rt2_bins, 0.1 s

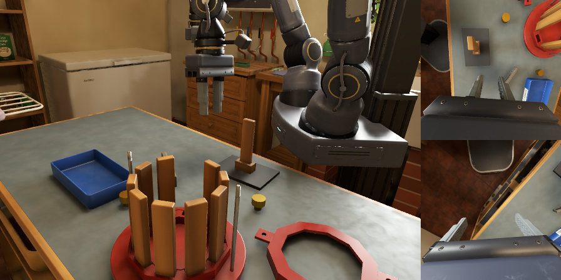R 444 -38 1022, 0 0 -100, 0 100 0, 110. L 402 296 975, -4 16 -99, 69 72 9, 34. Base. Camera 402 954 1180, 0 -92 -40, -100 -1 3

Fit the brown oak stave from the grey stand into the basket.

0 128 128 128 128 128 128 0 110 132 130 121 125 134 176 128 128 128
